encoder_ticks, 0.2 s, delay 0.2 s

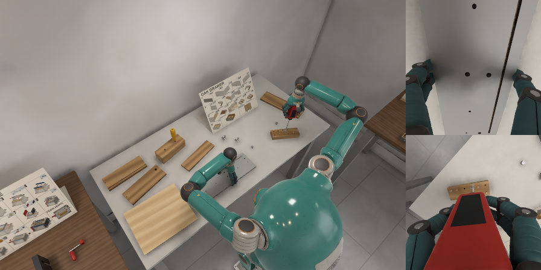R joints 106 108 -75 100 108 -98 -33, 413 -475 259, -2 -1 -100, 63 78 -2, 35, tips 0 -27 145, 12 24 146, -12 26 146. L joints 92 31 -73 98 -105 89 84, 433 -13 20, 1 1 -100, 100 -3 1, 120, tips 0 71 147, 12 -66 147, -12 -66 147. Torso joints 428. Base. Camera -72 534 1403, 48 -36 -80, -62 -79 -2
3250,3273,1197,3189,3273,939,1674,35,0,-27,145,12,24,146,-12,26,146,3090,2402,1217,3167,848,3057,3007,120,0,71,147,12,-66,147,-12,-66,147,428,0,0,2048

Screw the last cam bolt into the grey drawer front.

3315,3178,1226,3292,3306,916,1739,20,0,16,120,12,-10,130,-12,-9,131,3089,2401,1218,3159,855,3058,3000,105,0,17,149,12,-23,148,-12,-23,148,428,0,0,2048
